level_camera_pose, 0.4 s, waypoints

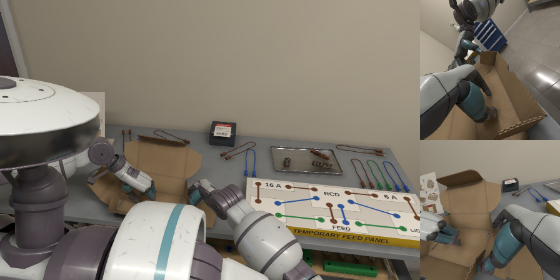R -68 806 880, -68 72 17, 24 0 97, 69, tips 21 -3 153, 21 118 154, 9 54 93. L -222 828 906, 6 97 21, -98 1 20, 17, tips 20 -32 153, 23 -85 154, 9 -54 90. Base. Camera 1711, 1 53 85, 100 -3 0
R483702470432572517524500597069t500500500i500500500m500500500 L444707476506597521402501520017t500500500i500500500m500500500 B500500500

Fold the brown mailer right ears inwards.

R473704473432572516523500597069t501501500i501501500m500500499 L444711477505598520402501520020t502502501i500499501m500500499
